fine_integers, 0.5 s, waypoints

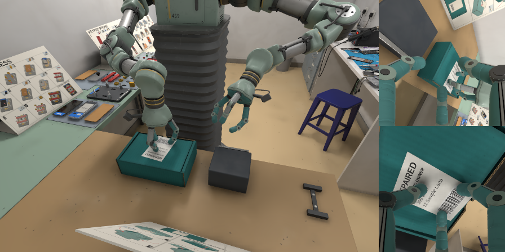R 548 41 86, 4 0 -100, -100 8 -4, 50, tips 0 -33 147, 29 16 146, -28 16 146. L 490 246 166, 73 -35 -59, 64 2 77, 56, tips 0 36 147, 31 -18 147, -31 -18 147. Base. Camera 1014 316 555, -75 -27 -61, -30 95 -4
54818,4125,8560,-21149,22809,-427,4987,0,-3317,14675,2914,1605,14603,-2816,1596,14605,48975,24616,16590,16961,14631,4529,5559,0,3569,14697,3110,-1817,14673,-3099,-1768,14664,0,0,0

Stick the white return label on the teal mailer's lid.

53160,4251,8396,-21166,22824,-417,5034,0,-3335,14680,2895,1612,14628,-2856,1612,14631,49050,24677,16516,16961,14639,4522,5536,0,3579,14695,3046,-1772,14673,-3054,-1805,14661,7,6,0
